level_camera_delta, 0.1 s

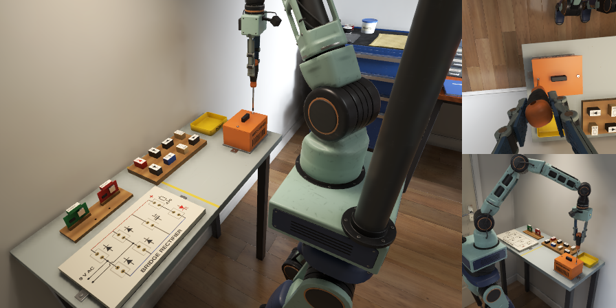R 65 379 1042, -2 100 0, -37 0 -93, 33. Base. Camera 655, -2 59 81, 100 4 0

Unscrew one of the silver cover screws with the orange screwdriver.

R500501500500539500491 B500500500
